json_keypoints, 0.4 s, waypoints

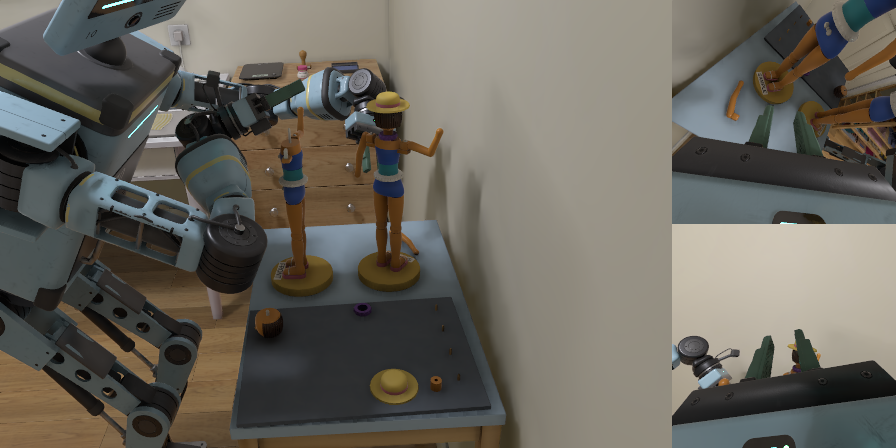R 463 47 413, 90 23 36, 10 -93 34, 30. L 606 179 184, 6 -75 -66, -83 -40 38, 29. Base. Camera 595 -1066 741, -6 87 -49, 100 4 -5
{"right": {"points": [354.8, 19.0, 369.2, 460.6, 70.1, 404.2, 465.6, 23.2, 421.5]}, "left": {"points": [599.1, 268.5, 263.5, 585.3, 169.1, 193.3, 626.4, 189.1, 174.4]}, "base": [0.0, 0.0, 0.000]}

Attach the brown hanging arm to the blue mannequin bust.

{"right": {"points": [396.1, -62.1, 408.0, 505.9, -12.7, 384.8, 518.0, -60.4, 394.9]}, "left": {"points": [650.8, 214.9, 218.1, 642.3, 139.4, 121.9, 688.5, 156.3, 117.3]}, "base": [-0.1, 0.0, 0.000]}
